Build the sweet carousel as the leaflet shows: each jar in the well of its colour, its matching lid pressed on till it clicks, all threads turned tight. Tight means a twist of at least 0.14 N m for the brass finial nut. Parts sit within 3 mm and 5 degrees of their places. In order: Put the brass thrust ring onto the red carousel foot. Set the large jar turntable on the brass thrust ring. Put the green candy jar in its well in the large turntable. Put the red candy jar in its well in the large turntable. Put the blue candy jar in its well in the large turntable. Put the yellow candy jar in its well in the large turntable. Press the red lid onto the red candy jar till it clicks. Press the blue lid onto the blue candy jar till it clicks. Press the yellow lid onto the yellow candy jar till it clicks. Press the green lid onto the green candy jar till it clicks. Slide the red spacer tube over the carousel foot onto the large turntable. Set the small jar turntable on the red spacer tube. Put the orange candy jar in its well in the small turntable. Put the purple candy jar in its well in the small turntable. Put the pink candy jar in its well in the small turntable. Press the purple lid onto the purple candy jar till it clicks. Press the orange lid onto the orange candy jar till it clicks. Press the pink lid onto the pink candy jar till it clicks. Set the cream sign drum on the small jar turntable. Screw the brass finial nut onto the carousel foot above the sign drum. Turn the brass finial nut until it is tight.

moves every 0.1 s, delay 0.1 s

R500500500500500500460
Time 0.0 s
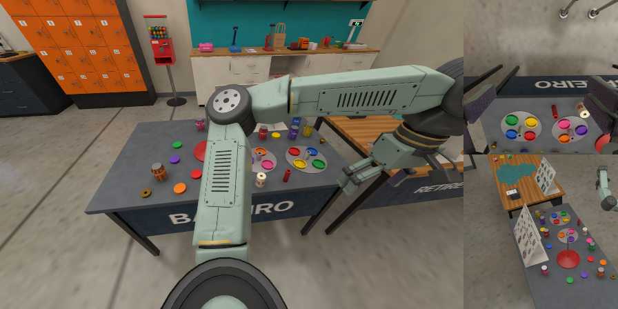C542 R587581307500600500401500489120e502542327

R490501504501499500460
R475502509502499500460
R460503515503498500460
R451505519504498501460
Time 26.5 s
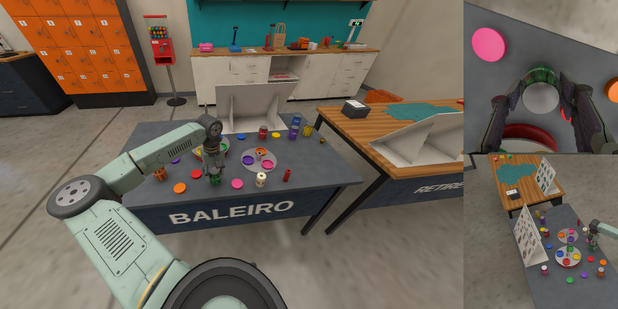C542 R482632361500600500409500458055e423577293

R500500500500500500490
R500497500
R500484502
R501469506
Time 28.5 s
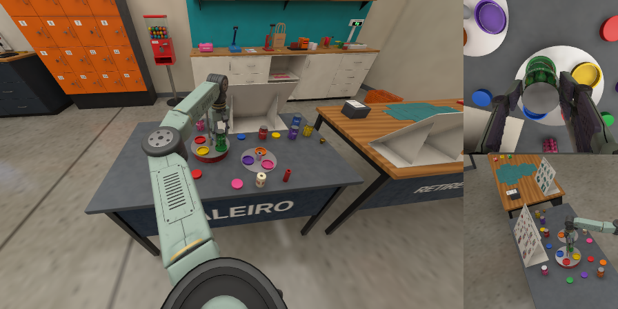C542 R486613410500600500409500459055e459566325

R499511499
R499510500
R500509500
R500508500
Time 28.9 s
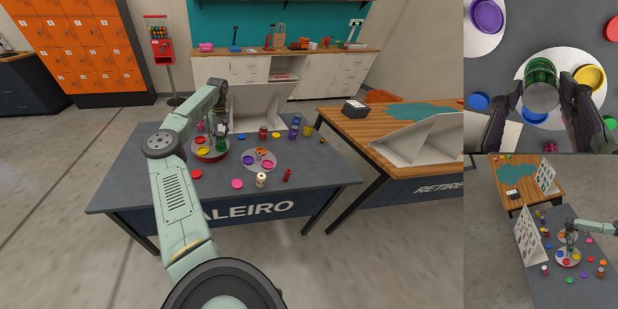C542 R486617409500600500409500458055e458568324

hold
hold
hold
R501500500500500500514
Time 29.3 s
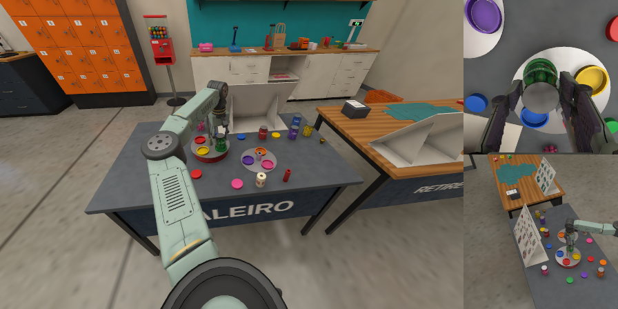C542 R486619409500600500409500458055e457569324

hold
hold
hold
hold
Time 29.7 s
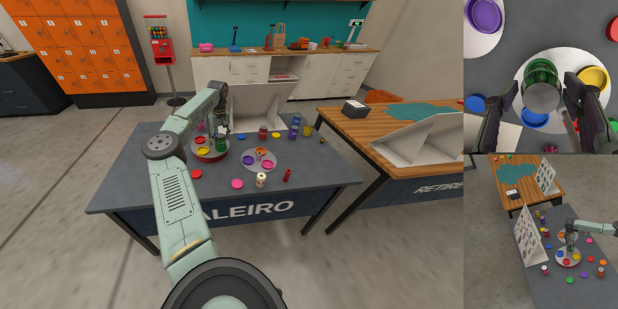C542 R486619409500600500409500458069e457569324

hold
R500498500
R500485500
R501471498
R507462492
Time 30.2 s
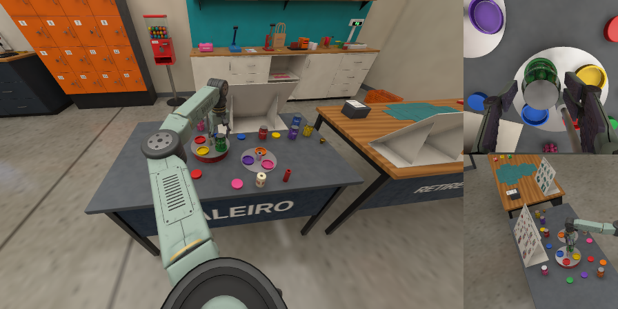C543 R487616409500600500409500458069e458568324

R516465483500501500500
R526478473
R533493465
R537505462499501500500
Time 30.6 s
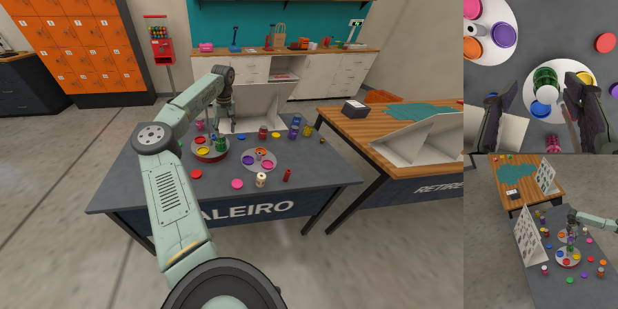C542 R494604401500600500409500459069e456561322

R537509462
R531510468499501499500
R524508474e494508498
R513505486
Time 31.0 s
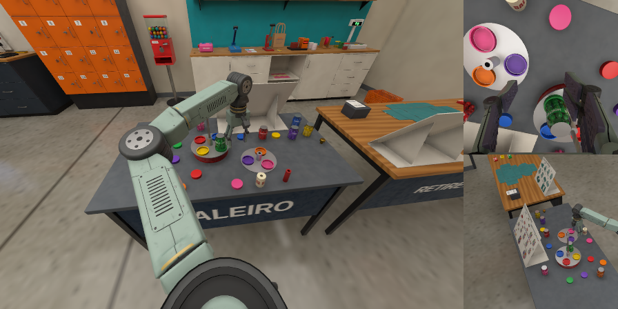C542 R508607387500600500408500461069e451562319

hold
R501501500
hold
hold
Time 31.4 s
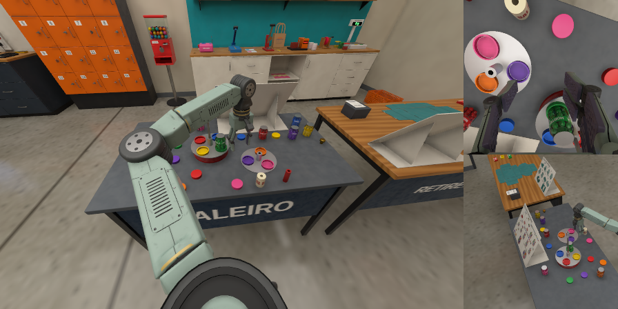C542 R510608385500600500408500461069e450564319

hold
B502498500
B507494500
B515487501
B523480501
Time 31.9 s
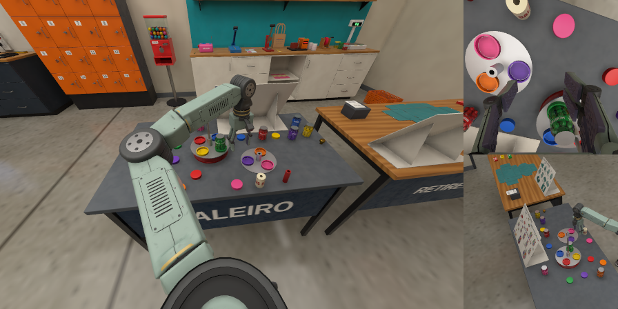C542 R510608385500600500408500461069e450564320

B531473502
B538467502
B543463502
B546460502
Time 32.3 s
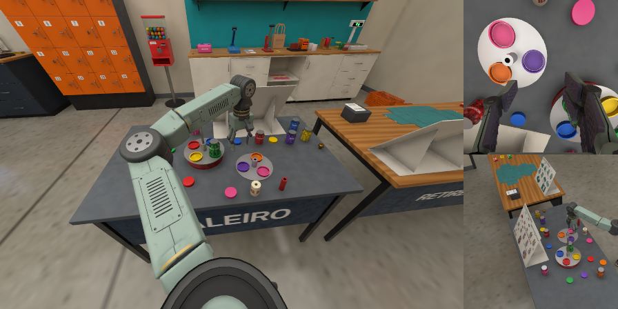C542 R510608385500600500408500461069e450564320

B548458503
B549457503
B548459502
B546460502
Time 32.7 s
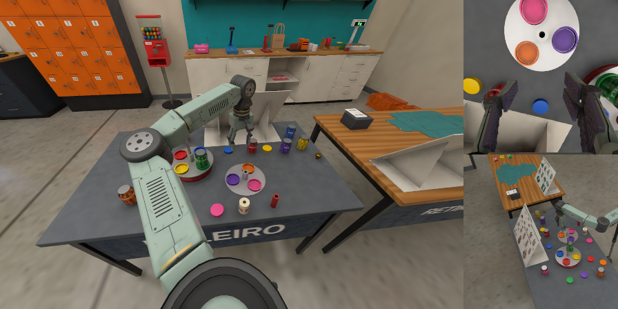C543 R510608385500600500408500461069e450564319

B541464502
B537468502
B531473502
B523479502
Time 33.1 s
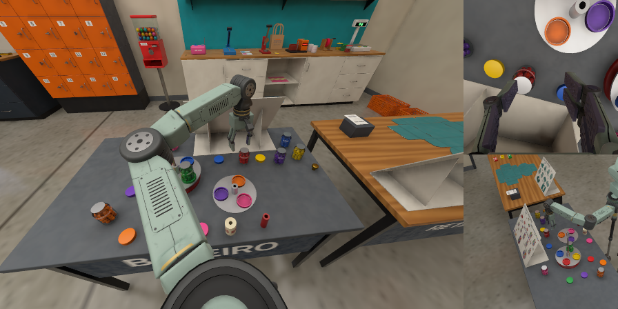C542 R510608385500600500408500461069e450564319

B516486501
B508494500
hold
hold
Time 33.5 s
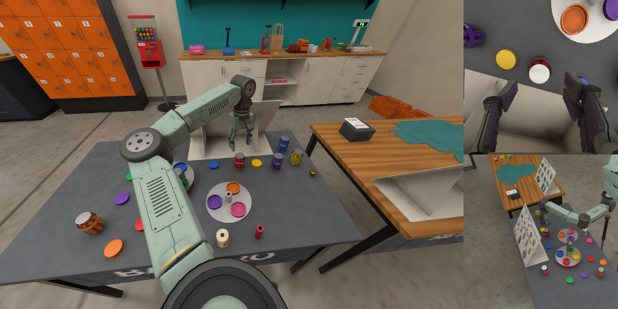C543 R510608385500600500408500461069e450563319

hold
hold
hold
hold
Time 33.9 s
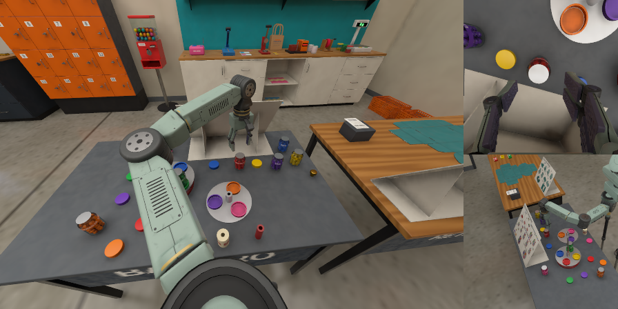C542 R510608385500600500408500461069e450564319

R501510501
R501521502
R501526502
R501522500
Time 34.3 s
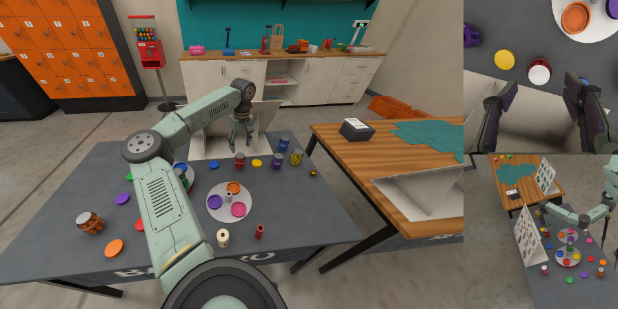C542 R511612385500600500408500461069e450566320

R501513500
hold
hold
hold
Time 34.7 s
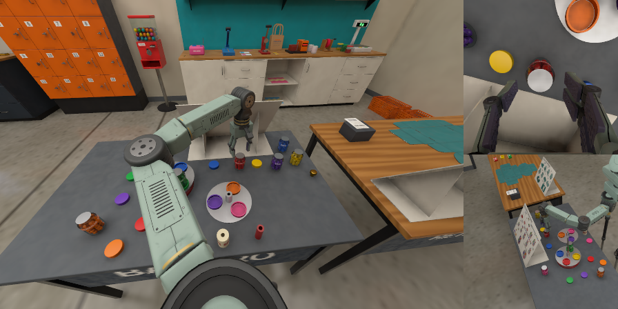C542 R511618385500600500408500461069e450569320

hold
R500509500
R500518501
R500526501
R500527501
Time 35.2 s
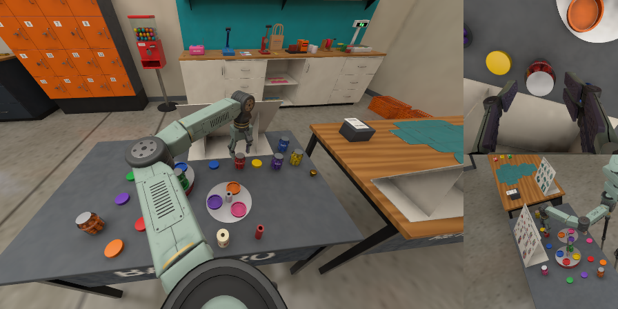C542 R511623385500600500408500461069e449570320

R500523500
R500516500501500500460
R500509500500500500460
R500504499500500500460
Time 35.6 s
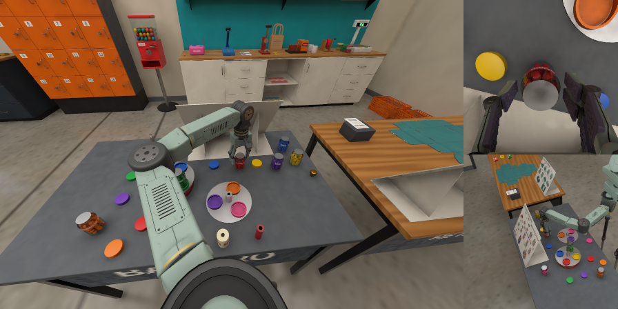C542 R511631386500600500408500461067e449575320

R500500500500500500460
R500500500500500500460
R500500500500500500490
R500500500500500500490
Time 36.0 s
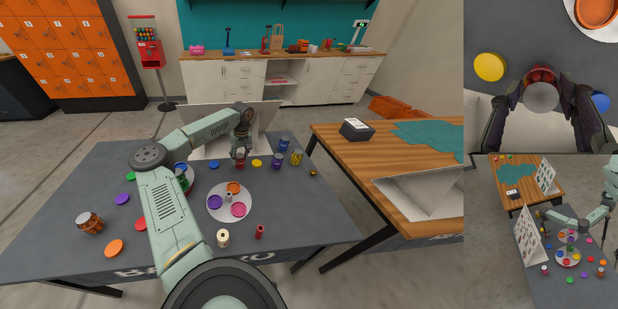C542 R511632386500600500408500461055e449575320

R500500500500500500490
R500497500
R497485500
R492470501
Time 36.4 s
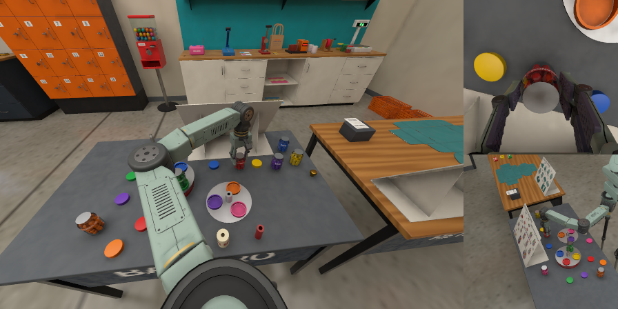C542 R511631385500600500408500461054e449575320

R478462502
R465463503
R455468504
R452470504
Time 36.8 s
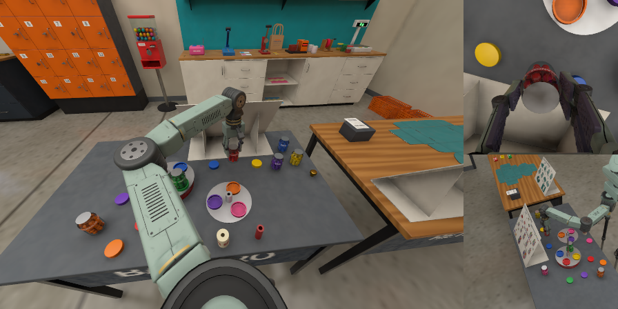C542 R500617386500600500408500460054e446569317

R451473503
R451474502
R449475500e485480480
R450476497e486478479
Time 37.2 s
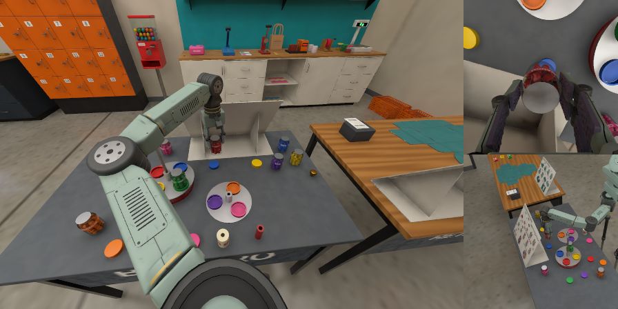C542 R480606387501600500408501461054e439563310

R448478494
R448481491
R448484487
R449485484
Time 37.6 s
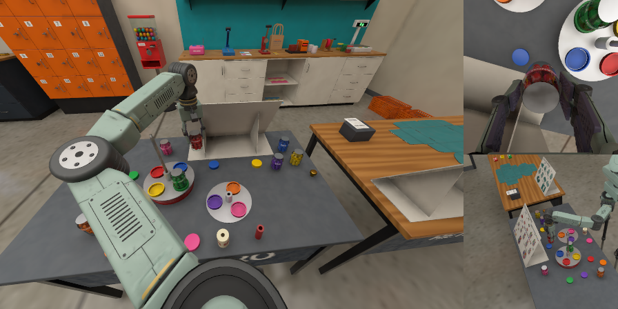C542 R459597384500600500408500461054e433557302

R449487481
R448490479
R450493476
R451496474
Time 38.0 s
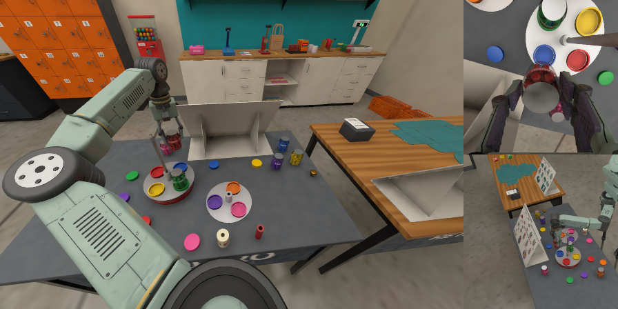C542 R438593376500600500408500461054e426555291

R454504474
R457515476
R470531482
R482544489
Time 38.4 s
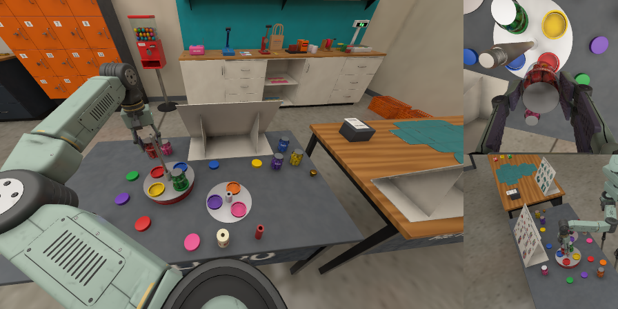C542 R420596366500600500408500461054e419557280

R494544496
R498536499
R500519500
hold
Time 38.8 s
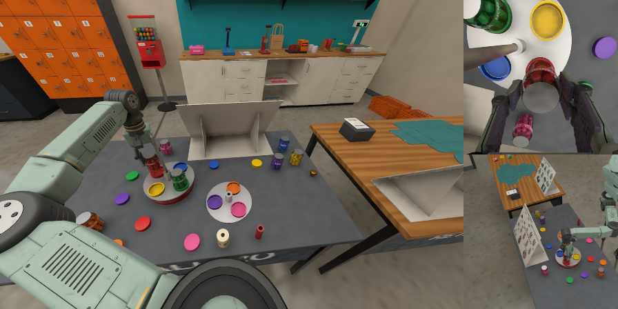C542 R417613364500600500408500461054e415565275

R500499500
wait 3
R501503501
R501507502
R501510502
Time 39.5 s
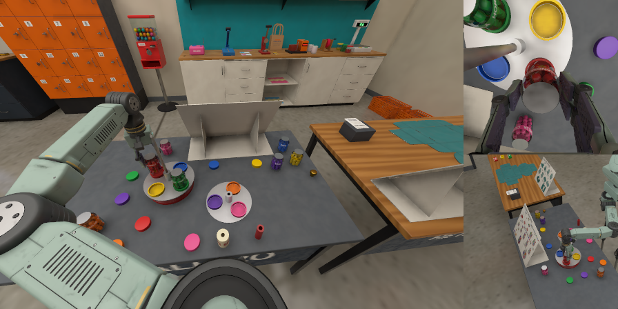C542 R417614364500600500408500460054e415567275

R500509501
R500509500
R500508500
R500505500
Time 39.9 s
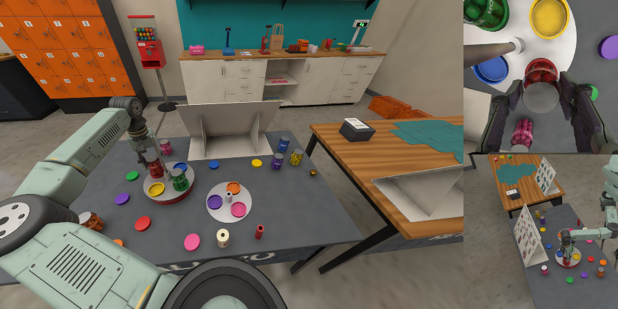C542 R417618365500600500408500461054e415569275

hold
hold
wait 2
R500500500500500500514
hold
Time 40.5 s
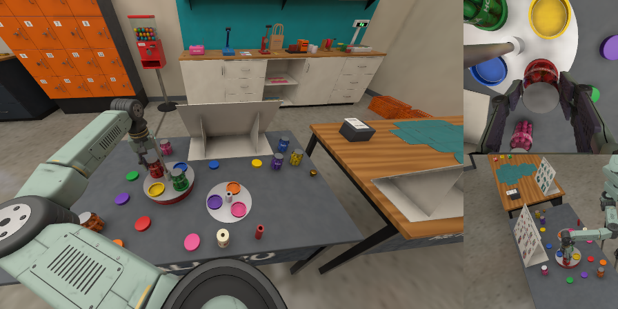C542 R417619365500600500408500461054e415569275

hold
hold
hold
hold
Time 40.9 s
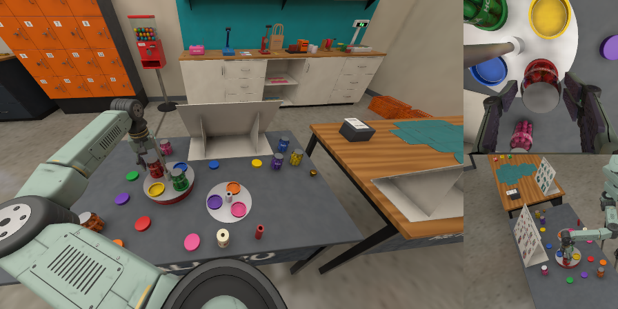C542 R417619365500600500408500461069e415569275

R500491500
R500474500
R502457501
R507447503
R517449508501501500500
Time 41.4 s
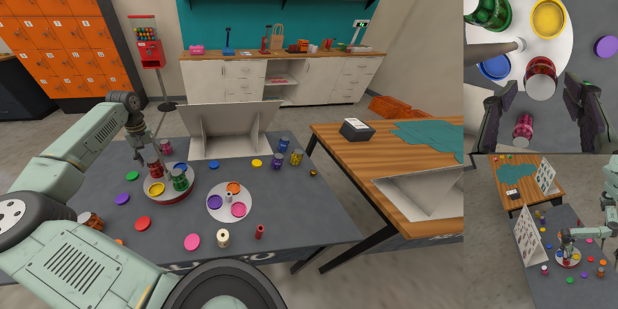C542 R417610365500600500408500460069e416565276

R530458514502502501500
R542468519502503501500
R550478522502503501500
R553484524502503501500
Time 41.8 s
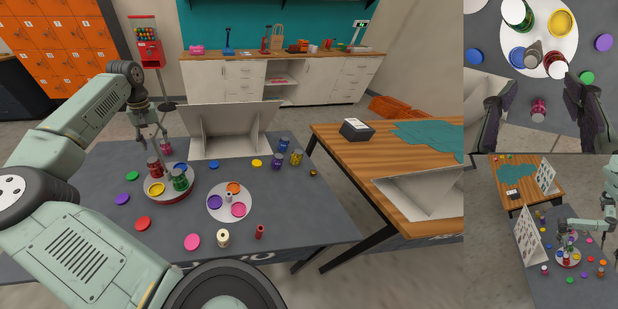C542 R428592370499600502407500463069e421555282

R552486524503503501500
R553485524503503501500
R553485524503503500500
R553485524503503500500
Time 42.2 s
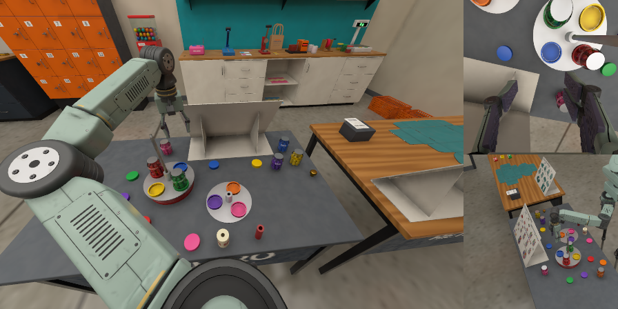C542 R449586380498600506406500467069e428551293

R553486523503504501500
R554487522503504501500
R555488521503503501500
R555490518503503500500
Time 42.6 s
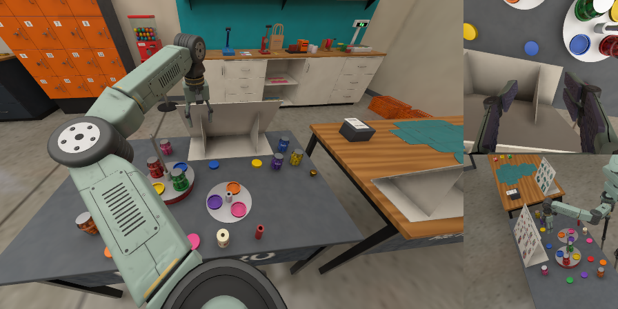C542 R472580389497600509404500472069e440547305

R556492516503503500500
R555494514504503501500
R558495513504504501500
R559496511503504500500
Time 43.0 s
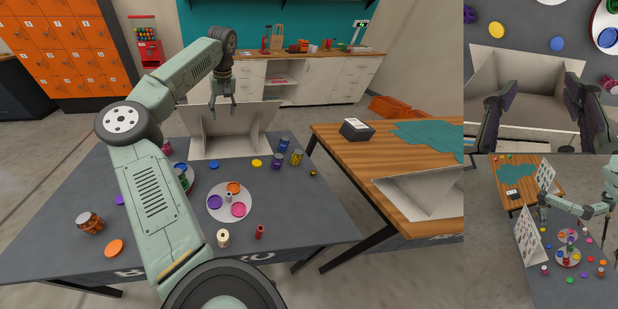C542 R495576397496599513403500475069e453544314

R560498509503503500500
R559500507503503500500
R559501505504503501500
R559502504503503500500
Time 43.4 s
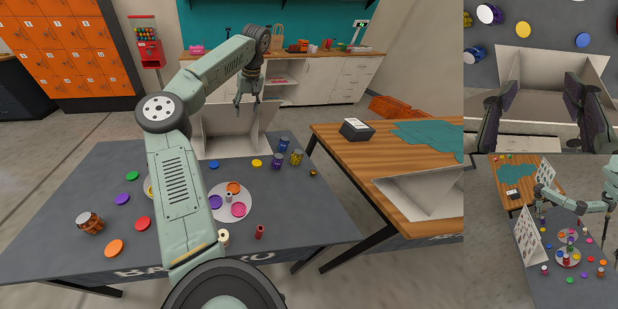C542 R519575400496598518402500480069e468543322

R559503503503503500500
R559503504503504500500
R560503503504504500500
R558504504504503500500
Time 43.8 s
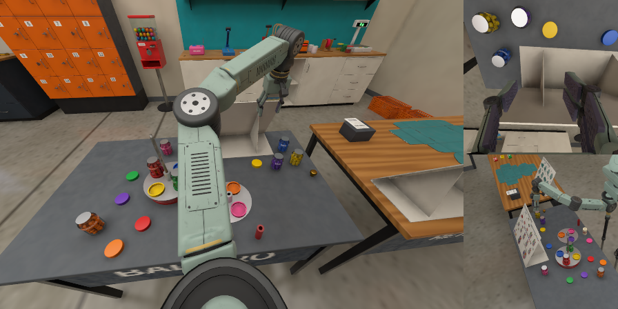C542 R544576402497598522401500485069e486543327

R558506504503503500500
R554515507503503500500
R543529511503503500500
R527543514
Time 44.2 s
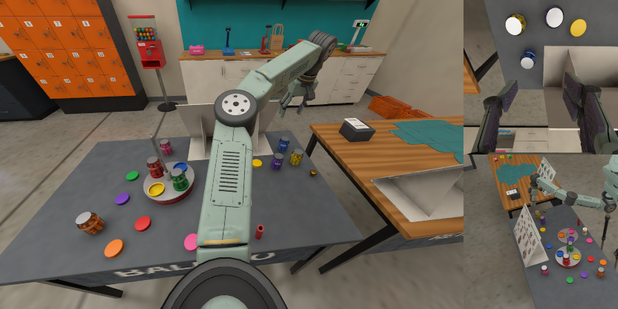C542 R567579404497597526401500489069e506545329

R512553516
R502557517
R498559517
R498552516
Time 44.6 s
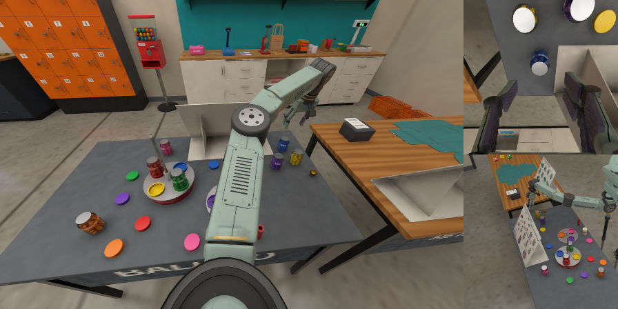C542 R574599410497596527400500491069e512556332

R498544513
R499530508
R499515504
hold
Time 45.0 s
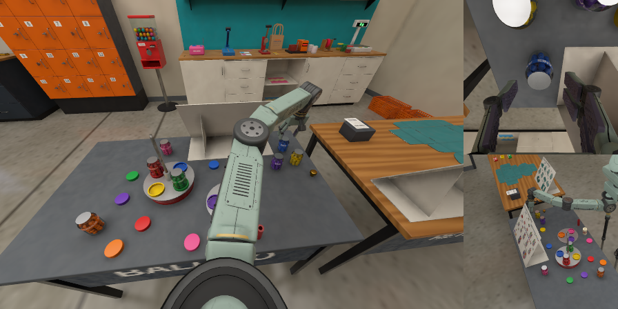C542 R574618415497596527400500491069e513565333

hold
hold
hold
R501509503
R502518506
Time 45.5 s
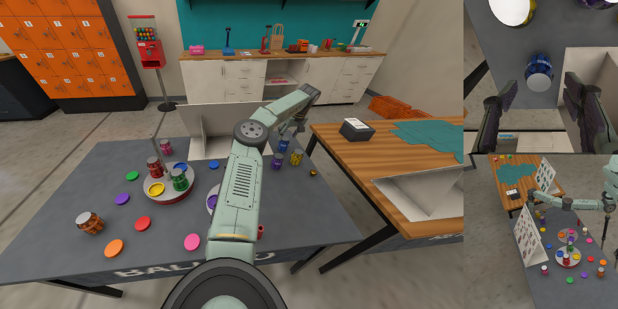C542 R574618416498596527400500491069e513565333

R502527507
R501526507
R499522506
R499515505501500500460
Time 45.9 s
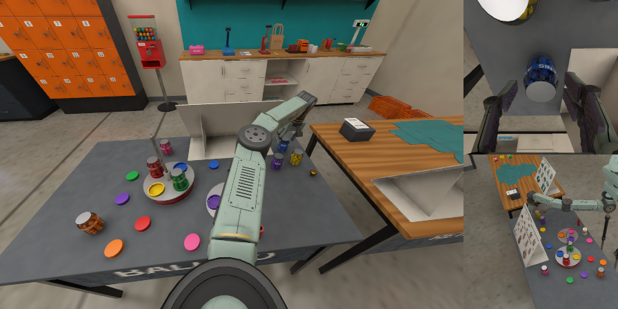C542 R574627418498596527400500491069e516571334

R500509503501501500460
R501504501500501500460
R500501500500500500460
R500500500500500500460
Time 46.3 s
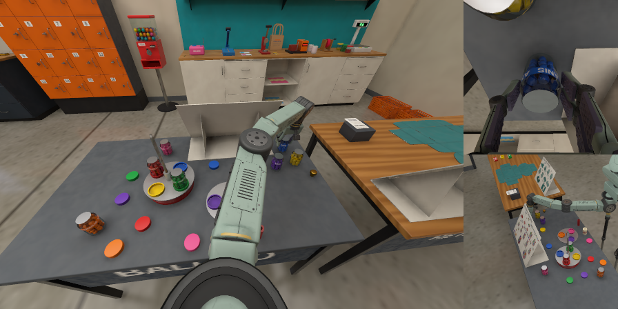C542 R574632420498596528400500491056e517573334

R500500500500500500490
R500500500500500500490
R500500500500500500490
R499497499
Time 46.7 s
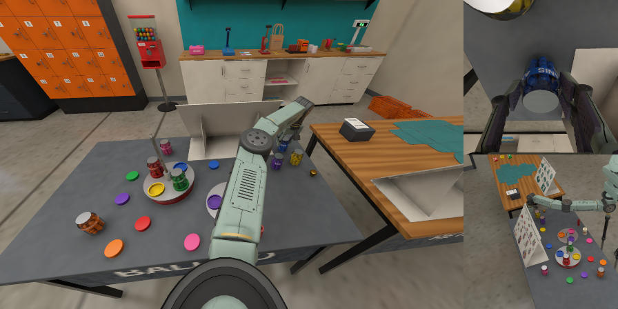C542 R574632420498596528400500491055e517573334

R497484494500498500500
R492469487500496500500
R482460479500492500500
R472460474499488500500
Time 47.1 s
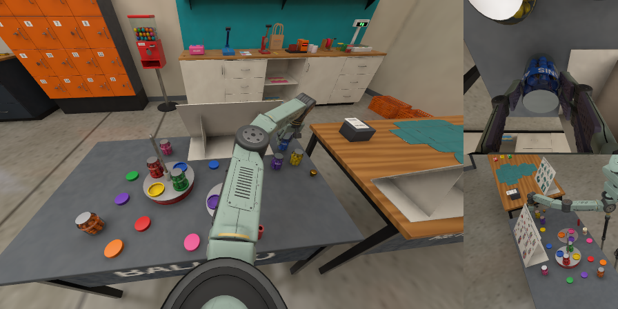C543 R573626417497596528401500489055e513569334

R465461471499485500500
R462463470499484500500
R460466470499483500500
R457469471499482500500
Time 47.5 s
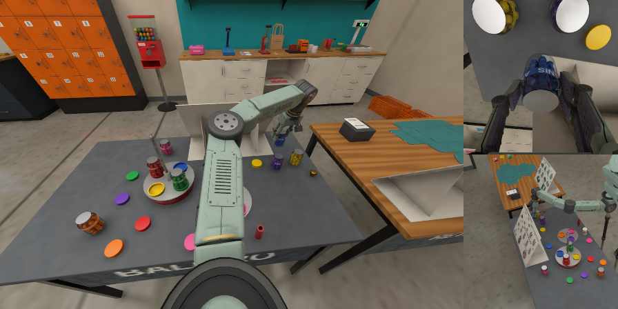C542 R560610406492596527405501470055e494558333

R455474473499481500500
R450478474499479501500e460485486
R449484477499479501500
R447490479499479500500
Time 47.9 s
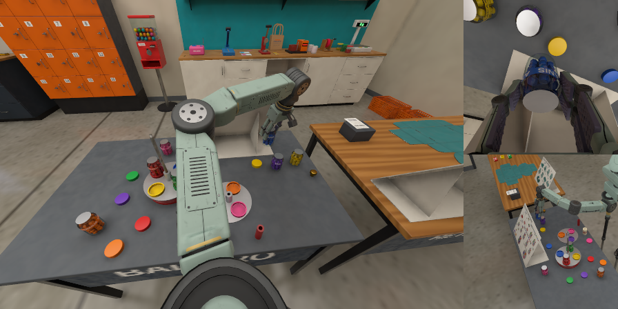C542 R542599394485596524416501446055e477549328

R445495482499479500500
R445499485499479500500
R443504486499479501500
R443508488500479500500
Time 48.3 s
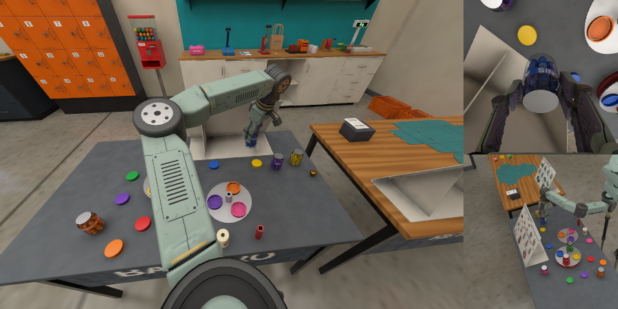C542 R520597387479596518435501424055e461546320

R443510489500479500500
R443510490499479500500
R444510490499480500500
R445511490500480500500
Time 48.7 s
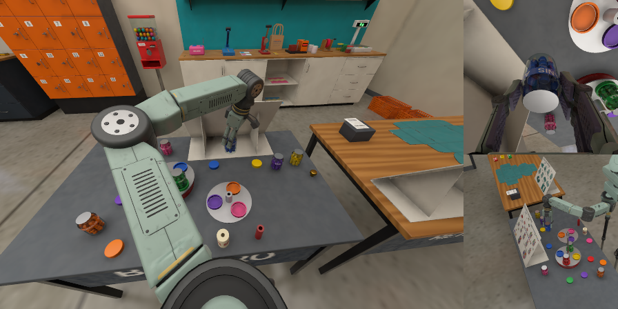C542 R497601382475596511460500408055e448546312

R444511490500480501500
R443511490500479501500
R444510491500479500500
R443511490500479500500
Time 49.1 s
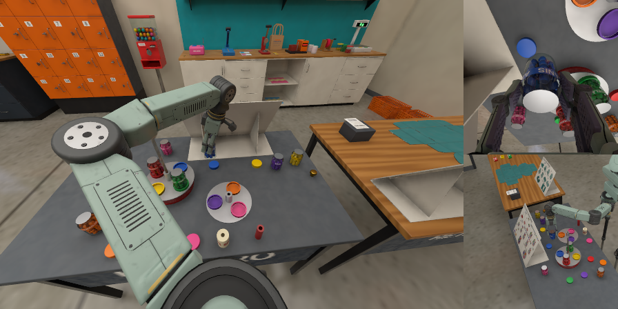C542 R474605378473596504488500401055e437548303

R445511490500480500500
R446512490500481501500
R454512492500483500500
R464511494500487500500
